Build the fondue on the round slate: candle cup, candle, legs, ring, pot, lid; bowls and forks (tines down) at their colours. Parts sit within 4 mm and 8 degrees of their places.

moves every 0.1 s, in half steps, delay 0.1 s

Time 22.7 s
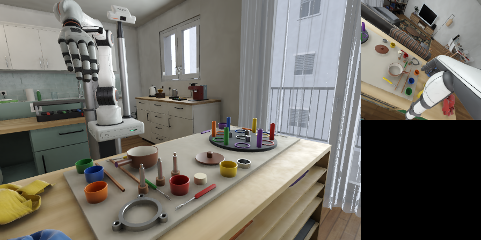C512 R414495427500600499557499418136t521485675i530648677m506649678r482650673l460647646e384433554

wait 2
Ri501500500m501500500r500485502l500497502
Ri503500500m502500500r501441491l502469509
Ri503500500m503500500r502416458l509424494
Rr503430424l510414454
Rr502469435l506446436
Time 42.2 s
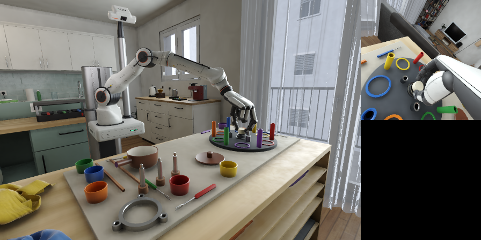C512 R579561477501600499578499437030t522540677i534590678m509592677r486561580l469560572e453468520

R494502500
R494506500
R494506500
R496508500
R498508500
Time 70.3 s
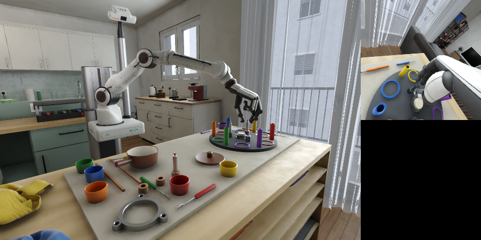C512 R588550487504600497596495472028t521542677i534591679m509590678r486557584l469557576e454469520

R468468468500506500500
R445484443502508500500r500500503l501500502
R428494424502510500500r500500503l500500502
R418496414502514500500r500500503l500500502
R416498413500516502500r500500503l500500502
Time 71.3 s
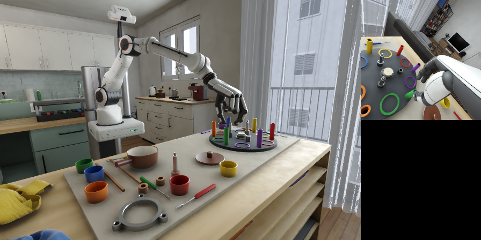C512 R553545449503600498586496449040t521536677i533597679m509597678r486557594l470556584e435453512

R415500411500520504500
R418500414500520502500
R417500411500522502500
R417502409500520502500
R417498409500520502500
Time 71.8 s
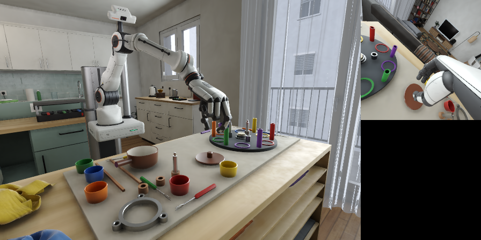C512 R531546425502600499575498434040t521536677i533597679m509597678r486557594l470555584e426449506

R416500413500518502500
R417500411500518502500
R417502411500516502500
R420502416500514502500
R428502422498512502500
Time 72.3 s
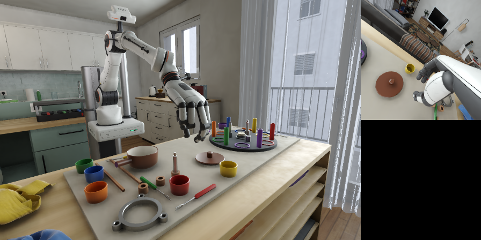C512 R509547401501600500563499422040t521536677i533597679m509597678r486557594l470555584e420450499

R441504437498510502500
R454506454
R468506468498504500500
R479506481
R488504491
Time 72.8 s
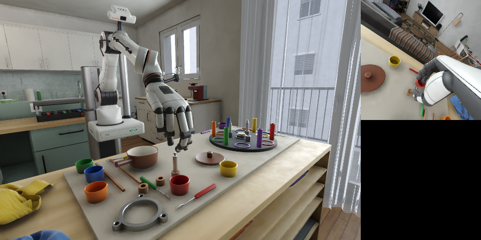C512 R496549387501600500558499418040t521536677i533597679m509597678r486557594l470555584e417452492

hold
hold
hold
R498522502500500502500t500506500i500493500m500494500
R498546502
R498558504t500506500i500493500m500494500
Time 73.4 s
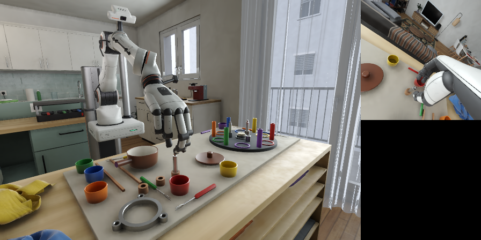C512 R495550386500600499558499418038t521537677i533596679m509596678r486557594l470555584e417453492

R498550504t500505500i500493500m500494500
R498538504t500505500i500493500m500494500
R498524502t500505499i500493499m500494499
R498510500t500505499i500493499m500494499
Rt500505500i500494500m500495500
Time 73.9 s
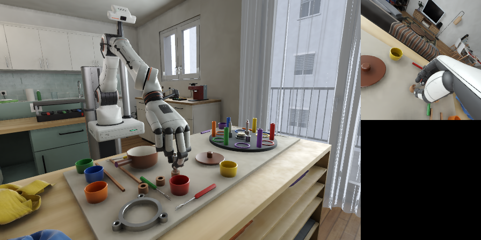C512 R495563387500600499558500418017t521546677i534584678m509586678r486557594l470555584e419456489

Ri500495500m500496500
Rt500503500i500495500m500495500
Rt500499500i500499500m500495500
Rm500495500
Rt500501500i500498499m500499500
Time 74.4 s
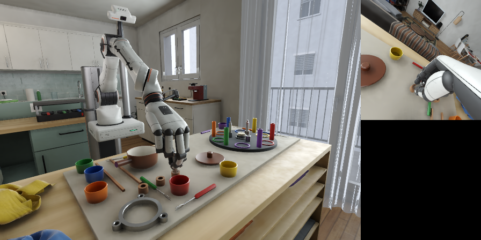C512 R495563386500600499558499418007t521550677i534577679m509578678r486557594l470555584e419456488

Rt501506499i499496499m500500499r500500499
Rt501509498i499494499m500499499r500500496l501500496
Rt501507498i499496499m500499499
Rt501507498i499494498m500498499r500500496
Rt501508498m500497499r500500496l501501496
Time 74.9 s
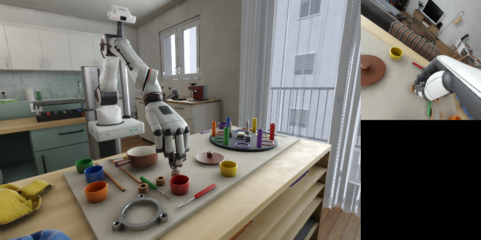C512 R495563386500600499558499418004t521551677i534577679m509576677r486557591l470555581e419456488

R498496502t501509498i498493498r500500496
R498480502r500501496l501501497
R500462502r500501496l500501497
R506452506t502510497r500501496l500501497
R515456517500498500500t502509497r500501496l500501497
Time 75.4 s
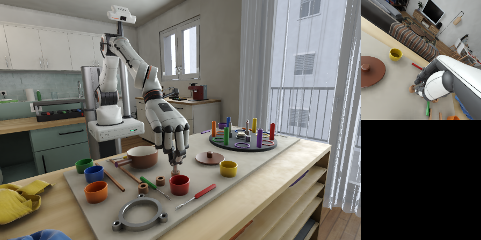C512 R495560387500600499558499418003t520552677i534576679m509575677r486557585l470557576e418455490

R540468536500494500500t503510497i498492497m500497498l500501498
R563480557500490500500t503511497m500496498r499502498l500501498
R580488574500488500500t503512496i498491496r499502498l500501499
R588488583500486500500l500501499
R592490585500482498500r500502499
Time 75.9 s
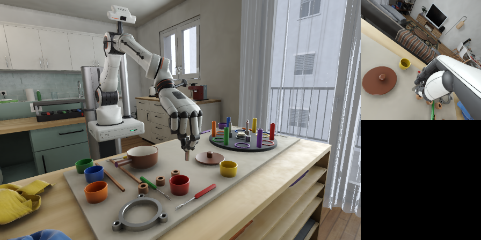C512 R508553398500600499563499422002t521552677i534576679m509575677r486559581l469559573e421453495

R590492583500480498500
R590492581500480498500
R590492581500480498500
R590490583500480498500
R588492583500480496500
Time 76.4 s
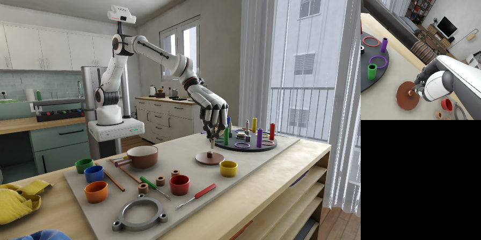C512 R533551420500600498575498434002t521552676i534576678m509575677r486561580l469559572e430454502

R590492583500480496500
R590492581500480498500
R590492581500482498500
R588492581500482496500
R586494581500484496500
